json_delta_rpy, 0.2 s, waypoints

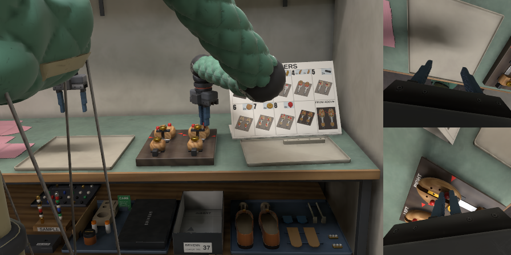R 846 -91 86, 0 0 -100, -49 -87 0, 12. L 626 326 172, 0 0 -100, 30 -95 0, 70. Base. Camera -509 -623 507, 88 38 -29, 38 -92 -5

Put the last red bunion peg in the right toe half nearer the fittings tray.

{"right": {"position": {"x": -0.8, "y": -0.4, "z": -4.6}, "grip": 0.00}, "left": {"position": {"x": 0.0, "y": -0.2, "z": 0.1}, "rotation": {"roll": 0.1, "pitch": 0.0, "yaw": 0.0}}, "base": {"forward": -0.1, "left": -0.1, "turn_left": 0.0}}
